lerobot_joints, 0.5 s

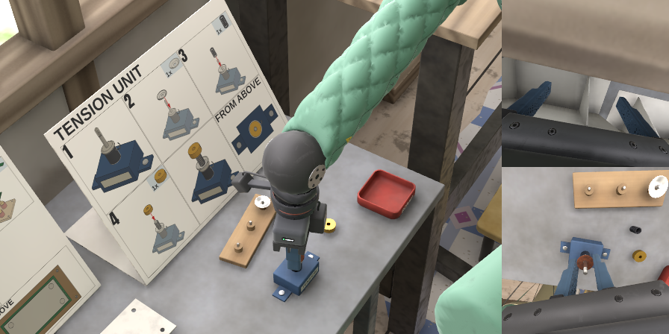R joints -46 134 56 141 -71 69 -121, 480 -150 61, 0 0 -100, 39 -92 0, 26. L joints 109 29 -95 75 104 -98 47, 912 139 196, 0 0 -100, 0 -100 0, 110. Torso joints 453. Camera 35 500 1096, 43 -54 -73, -81 -58 -5
{"right_j1.pos": -46.0, "right_j2.pos": 134.1, "right_j3.pos": 56.3, "right_j4.pos": 140.9, "right_j5.pos": -70.9, "right_j6.pos": 68.6, "right_j7.pos": -120.5, "right_grip.pos": 23, "left_j1.pos": 108.5, "left_j2.pos": 29.1, "left_j3.pos": -95.1, "left_j4.pos": 75.4, "left_j5.pos": 104.3, "left_j6.pos": -97.6, "left_j7.pos": 46.6, "left_grip.pos": 100, "t1.pos": 453.2}

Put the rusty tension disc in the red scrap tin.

{"right_j1.pos": -44.7, "right_j2.pos": 133.6, "right_j3.pos": 57.1, "right_j4.pos": 140.5, "right_j5.pos": -68.7, "right_j6.pos": 69.5, "right_j7.pos": -121.6, "right_grip.pos": 18, "left_j1.pos": 108.5, "left_j2.pos": 29.1, "left_j3.pos": -95.1, "left_j4.pos": 75.4, "left_j5.pos": 104.3, "left_j6.pos": -97.6, "left_j7.pos": 46.6, "left_grip.pos": 100, "t1.pos": 453.1}
